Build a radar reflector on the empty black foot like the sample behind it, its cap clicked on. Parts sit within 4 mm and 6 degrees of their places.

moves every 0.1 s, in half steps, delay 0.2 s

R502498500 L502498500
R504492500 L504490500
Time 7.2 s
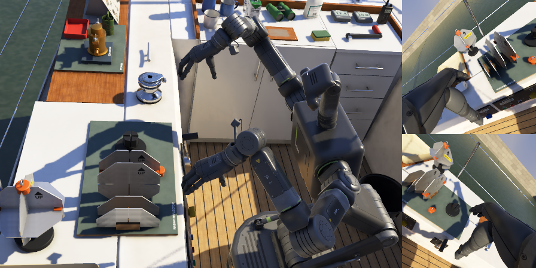C544 R527748579500600500401500485096t515488623i521606624m504606625r487607622l472604602e580737646 L534767471500600500599500515096t515512623i521394624m504394625r487393622l472396602e606757424

R506478502500500502500e490498496 L506476502500500502500e490502506
R508458502e488488494 L506458502e486494510
R508446502e490474490 L506446502e486484516
R506440500e494466486 L506440500e486474520
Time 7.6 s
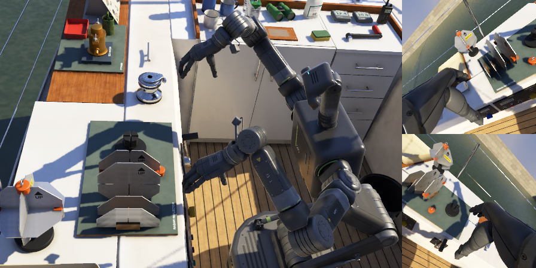C544 R527745579499600500401499485096t515488623i521606624m504606625r487607622l472604602e580737645 L534764471499600500599501515096t515512623i521394624m504394625r487393622l472396602e605757425

R504446500e496464488 L504446502e490472518
R500452500e500462492 L500452500e494470516
R500454500e502460494 L500454500e498468514
R500454502e504460494 L500454500e498466514
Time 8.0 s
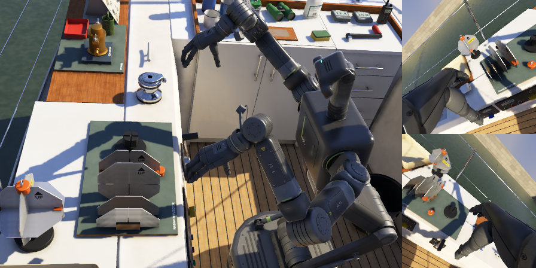C544 R528734579499600500401499485096t515488623i521606624m504606625r487607622l472604602e579731643 L535752471499600500599501514096t515512623i521394624m504394625r487393622l472396602e603752428

R500456502e502464494 L500456502e498468514
R500458500e502464494 L500458500e496470514
R498460498e500464492 L498460500e494474516
R498466500e500468496 L498466500e494480514
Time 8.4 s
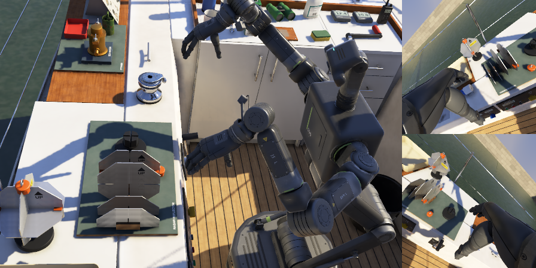C544 R528725579499600500401499485096t515488623i521606624m504606625r487607622l472604602e579723642 L535743471499600500599501515096t515512623i521394624m504394625r487393622l472396602e603745431

R498478500500500498500e498478498 L498478500e492490514
Re496494498 L500494500500500498500e492504510
R500500500 Le494506506
hold
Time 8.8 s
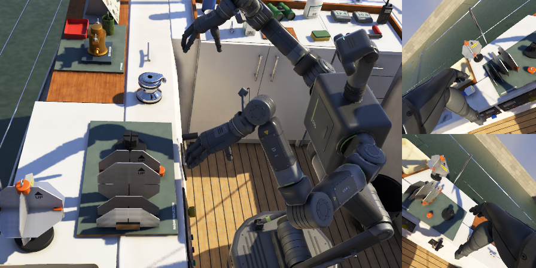C544 R527719579500600500401500485096t515488623i521606624m504606625r487607622l472604602e579716641 L534738471500600500599500514096t515512623i521394624m504394625r487393622l472396602e601741433

hold
hold
hold
B505501499
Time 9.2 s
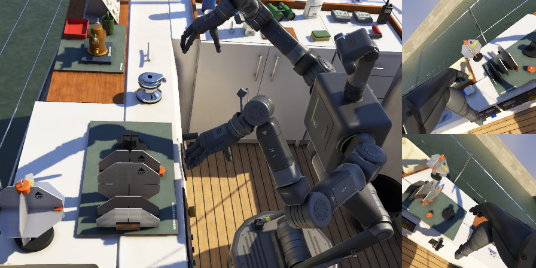C544 R527720579500600500401500485096t515488623i521606624m504606625r487607622l472604602e579716640 L534738471501600500599499514096t515512623i521394624m504394625r487393622l472396602e601742434

B515504498
B527507496
B539511494
B549513492
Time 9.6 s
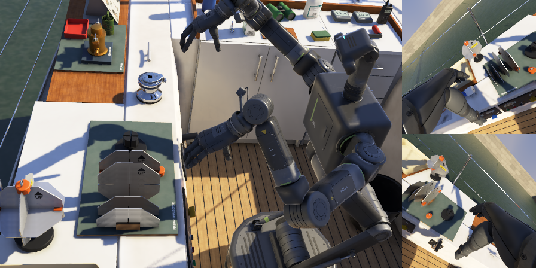C544 R525719578500600500401500486096t515488623i521606624m504606625r487607622l472604602e577716640 L532737470500600500599500514096t515512623i521394624m504394625r487393622l472396602e598742433

B554514491
B557515490
B556515490
B552514491
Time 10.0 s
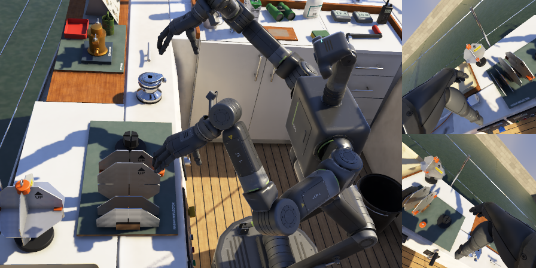C544 R505720572500600500401500488096t515488623i521606624m504606625r487607622l472604602e561716634 L509738464501600500599499512096t515512623i521394624m504394625r487393622l472396602e578742427

B546512493
B537509494
B526506496
B512503498
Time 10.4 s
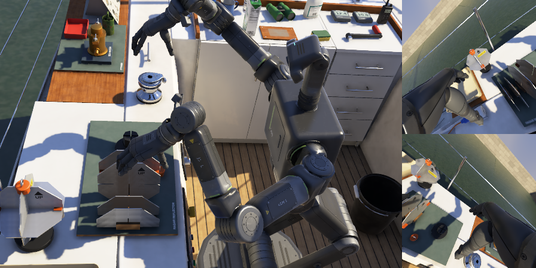C544 R487720568501600500400501490096t515488623i521606624m504606625r487607622l472604602e543716628 L489738460501600500600499510096t515512623i521394624m504394625r487393622l472396602e554742420

hold
hold
hold
hold
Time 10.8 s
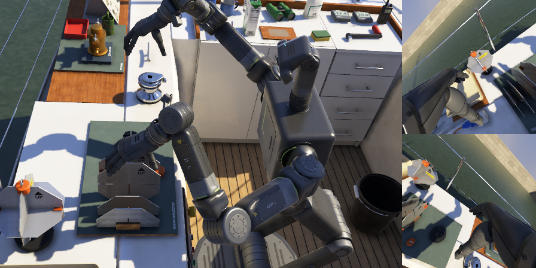C544 R482719567500600500400500491096t515488623i521606624m504606625r487607622l472604602e537716626 L482738459500600500600500509096t515512623i521394624m504394625r487393622l472396602e547742418

hold
hold
hold
hold
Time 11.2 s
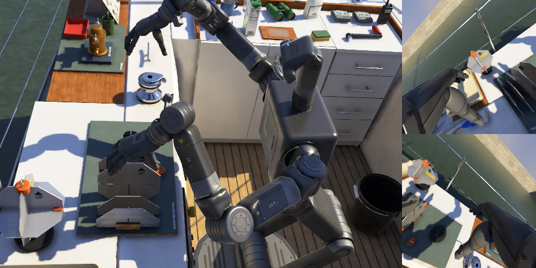C544 R481720567500600500400500491096t515488623i521606624m504606625r487607622l472604602e537716626 L482738459501600500600499509096t515512623i521394624m504394625r487393622l472396602e547742419

hold
hold
E504501
E521505
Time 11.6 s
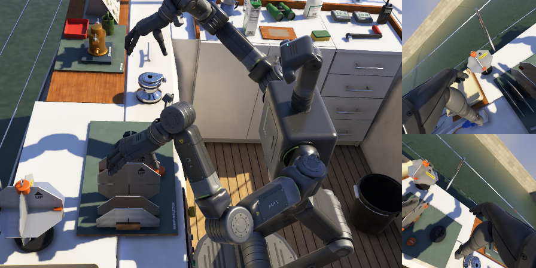C544 R482719567500600500400500491096t515488623i521606624m504606625r487607622l472604602e537716626 L482738459500600500600500509096t515512623i521394624m504394625r487393622l472396602e547742418

E543510
E556513
E548512
hold
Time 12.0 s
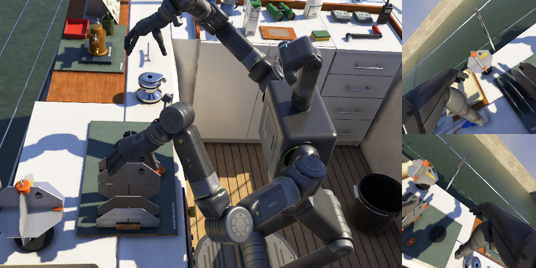C544 R481719567500600500400500491096t515488623i521606624m504606625r487607622l472604602e537716626 L482738459500600500600500509096t515512623i521394624m504394625r487393622l472396602e547742418

hold
hold
hold
hold
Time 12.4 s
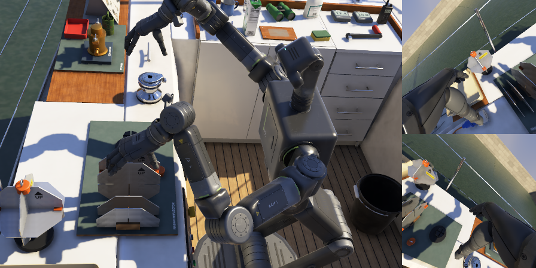C544 R481719567500600500400500491096t515488623i521606624m504606625r487607622l472604602e537716626 L482738459500600500600500509096t515512623i521394624m504394625r487393622l472396602e547742418

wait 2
R502498498
R503500494498498500500
R502504488494496499500
R502506480490496498500
R503508472486494498500e500502502
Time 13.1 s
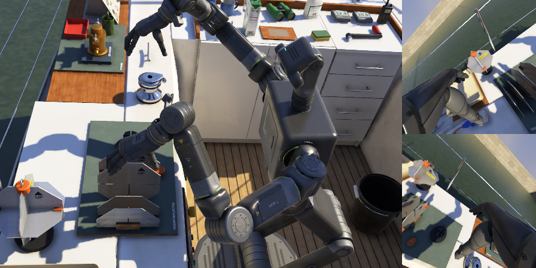C544 R481720566501600499400500490096t515488623i521606624m504606625r487607622l472604602e537716626 L482738459500600500600500509096t515512623i521394624m504394625r487393622l472396602e547742418

R505510462484492497500e502500502
R506512456480490496500e499508504
R507514448474488495500e495514503
R511516441469488492500e497514506
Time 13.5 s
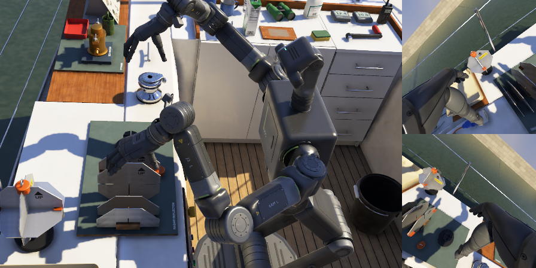C544 R482722559503599490401501485096t515488623i521606624m504606625r487607622l472604602e536717626 L482738459500600500600500509096t515512623i521394624m504394625r487393622l472396602e547742418

R516514436465488490500e497514506
R521512431460488487500e495514503
R524508425456490482500e495514503
R528504424453490477500e497516506
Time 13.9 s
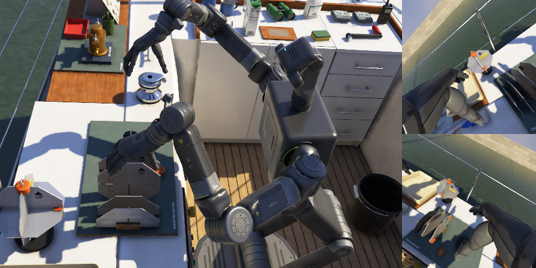C544 R484725546510595469403502476096t515488623i521606624m504606625r487607622l472604602e536720627 L482738459500600500600500509096t515512623i521394624m504394625r487393622l472396602e547742418

R530496424448492474500e495520505
R532490426444494470500e495520505
R533482431441498465500e497520508
R530472436438500460500e497522508
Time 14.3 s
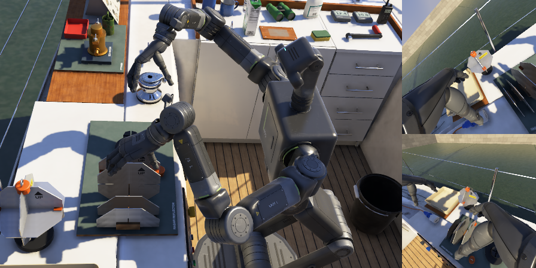C544 R490725529527576441406509468096t515488623i521606624m504606625r487607622l472604602e535723627 L482738459500600500600500509096t515512623i521394624m504394625r487393622l472396602e547742418

R524466443435504456500e496528509
R514460454434506449500e495524505
R502456466433510443500e497526508
R485454479434516437500e497528508
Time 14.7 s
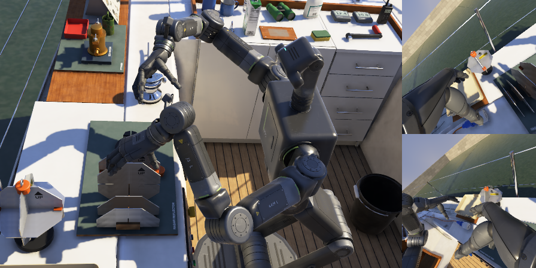C544 R495718515542534416409520463096t515488623i521606624m504606625r487607622l472604602e534727629 L482738459500600500600500509096t515512623i521394624m504394625r487393622l472396602e547742418

R469460494435520433500e497530508
R454468508434524429500e499524506
R440480520433526423500e497526506
R433494524432528413500
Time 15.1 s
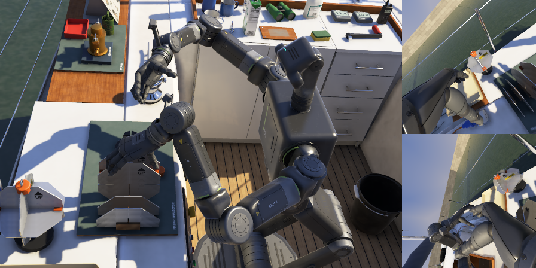C544 R491707512534475409418540458096t515488623i521606624m504606625r487607622l472604602e533732630 L482738459500600500600500509096t515512623i521394624m504394625r487393622l472396602e547742418

R435502525433524400500
R452516516433514397500
R473516505435506401500e488506486
R489520494437500407500e487498481
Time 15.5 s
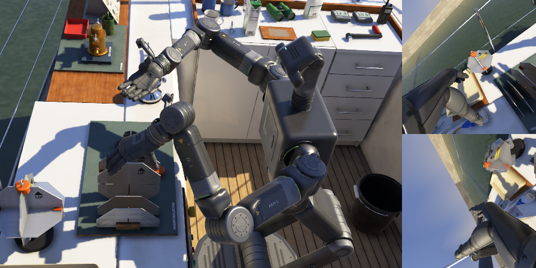C544 R476705517486429431444563446096t515488623i521606624m504606625r487607622l472604602e533736631 L482738459500600500600500509096t515512623i521394624m504394625r487393622l472396602e547742418

R500522490439498412500e487492479
R504530489440496414500e487500481
R510536490442496416500e488496477
R512544490443498421500e488498477
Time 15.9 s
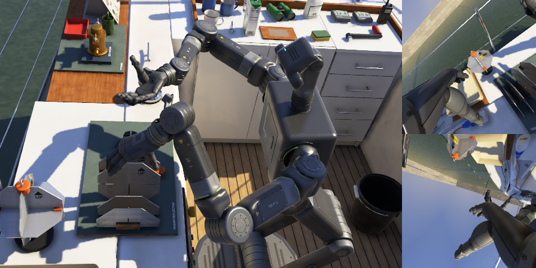C544 R471710517438430464484556418096t515488623i521606624m504606625r487607622l472604602e530737627 L482738459500600500600500509096t515512623i521394624m504394625r487393622l472396602e547742418

R518548489445500423500e489496482
R522550490446502425500e489500482
R526554490446504425500e489498480
R530554491448508428500e489496480
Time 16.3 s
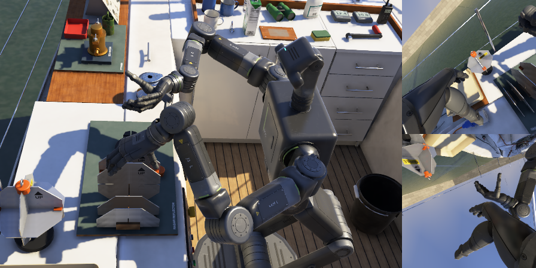C544 R472721516408464485508521403096t515488623i521606624m504606625r487607622l472604602e528736623 L482738459500600500600500509096t515512623i521394624m504394625r487393622l472396602e547742418

R534558492450512430500e488496476
R540558491452516430500e487494471
R546558492456522429500e484496465
R552558495463526432500e483498456
